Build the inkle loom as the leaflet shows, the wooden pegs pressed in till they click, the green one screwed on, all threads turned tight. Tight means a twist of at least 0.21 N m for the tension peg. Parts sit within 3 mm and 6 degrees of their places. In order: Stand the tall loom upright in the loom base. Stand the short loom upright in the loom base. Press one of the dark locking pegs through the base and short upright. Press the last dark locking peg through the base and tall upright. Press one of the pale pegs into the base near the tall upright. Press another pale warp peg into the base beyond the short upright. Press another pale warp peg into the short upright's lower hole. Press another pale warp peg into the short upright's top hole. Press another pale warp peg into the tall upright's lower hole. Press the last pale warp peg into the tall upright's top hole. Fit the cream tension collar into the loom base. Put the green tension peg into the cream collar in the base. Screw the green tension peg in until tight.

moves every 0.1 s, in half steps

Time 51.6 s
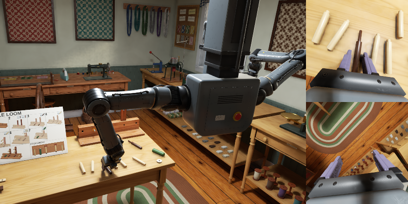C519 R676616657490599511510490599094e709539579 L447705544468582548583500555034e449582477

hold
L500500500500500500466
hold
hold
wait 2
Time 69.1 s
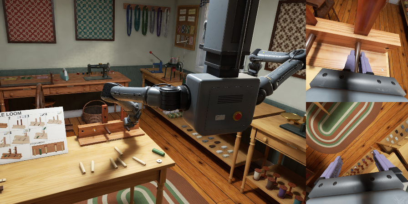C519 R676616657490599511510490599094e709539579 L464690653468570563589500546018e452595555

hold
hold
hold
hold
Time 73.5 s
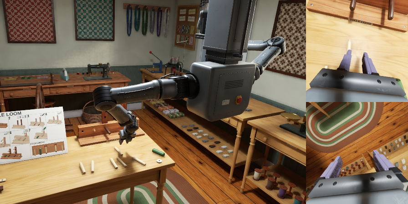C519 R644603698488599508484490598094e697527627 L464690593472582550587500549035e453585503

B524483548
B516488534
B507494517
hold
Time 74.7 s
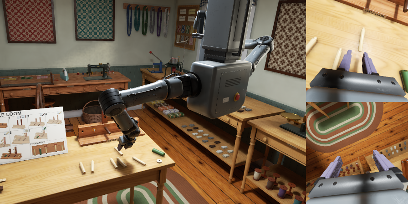C519 R631604709487599507475490596094e689527648 L466690571468582547582500557035e464583484

L525500402
L520500424500498500500
L513500448
L507500476
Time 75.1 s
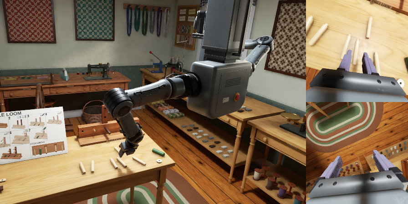C519 R631604709487599507475490596094e689527648 L469690556467582546582500558035e472579471

hold
L500500500
hold
hold
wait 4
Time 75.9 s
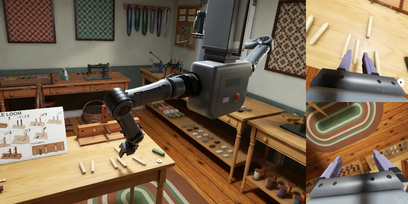C519 R631604709487599507475490596094e689527648 L470690556467582547582500558035e472578471

L497516505
L491536511502498501500
L487554518e471536548
L487566520500498500500e474548550
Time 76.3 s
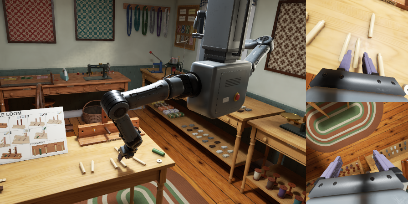C519 R631604709487599507475490596094e689527648 L467699559466582547581500559035e468583477

L487554518
L489534515
L492514509
L498504503
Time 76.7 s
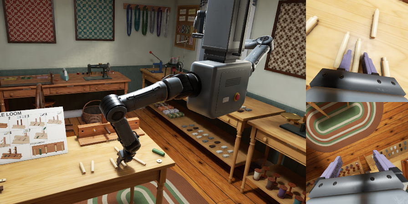C519 R631604709487599507475490596094e689527648 L466705561466582547581500559035e465590484

hold
L500500500500500500466
L500500500
hold
hold
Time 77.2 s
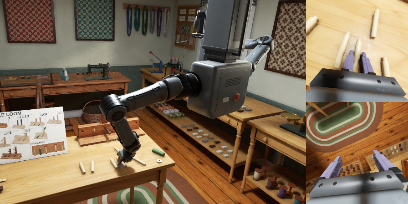C519 R631604709487599507475490596094e689527648 L466705561466582547581500559018e465590484

hold
hold
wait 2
L503476504
L504454514
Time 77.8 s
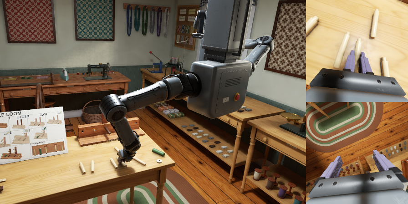C519 R631604709487599507475490596094e689527648 L466703562466582547581500559018e466588483

L511454545500502500500
L522466583500504500500
L526480604500506500500
L528488605500506500500e470530577
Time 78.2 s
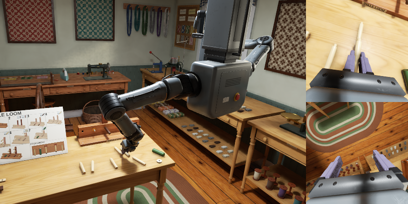C519 R631604709487599507475490596094e689527648 L470696577467582548582500557018e463590489

L528492605500504500500
L527492607500504500500
L530492606500506500500
L528492605500506500500
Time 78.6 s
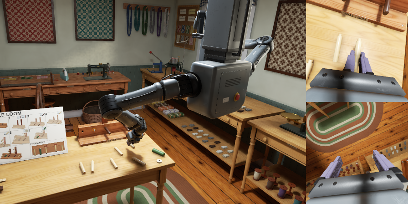C519 R631604709487599507475490596094e689527648 L476694601469582549585500553018e458597509

L527492607500504500500
L527492607500506500500e503522605
L530492606500506500500
L528492605500506500500
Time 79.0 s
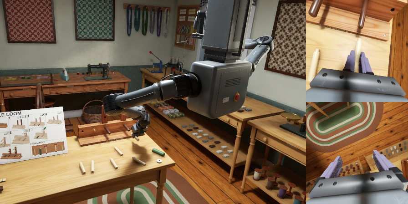C519 R631604709487599507475490596094e689527648 L483692625471581550587500550018e459603531

L529494603
L528492605500504500500
L525492603500506500500
L516494594
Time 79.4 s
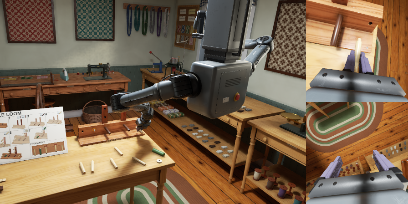C519 R631603709487599507475490596094e689527648 L489691648473582551589500547018e465607551

L503496573500502500500
L490496550
L489498524
hold
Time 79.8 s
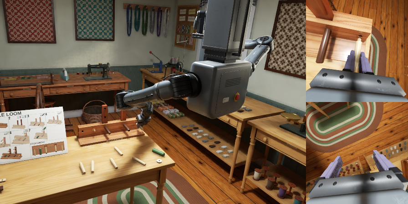C519 R631604709487599507475490596094e689527648 L488690659474582551589500546018e469607560

L500500500
hold
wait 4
L498500503
L495500509
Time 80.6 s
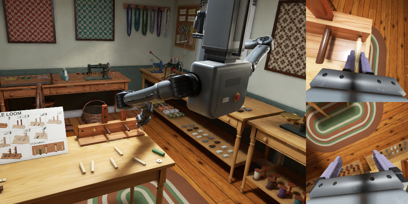C519 R631604709487599507475490596094e689527648 L488690660474582551589500546018e469607560

L496500511
L496498511
L493498512502502501500
L491496516
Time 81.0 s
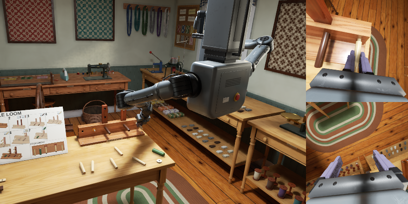C519 R631604709487599507475490596094e689527648 L487690662474582552589500545018e470607562

L490494517503500502500
L489492519
L488490521505498503500
L487490523
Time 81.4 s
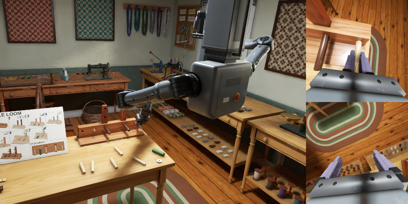C519 R631604709487599507475490596094e689527648 L486690664474582551589500545018e471607563

L489490519
L490490517
L494494510503500502500
L498498503502500501500
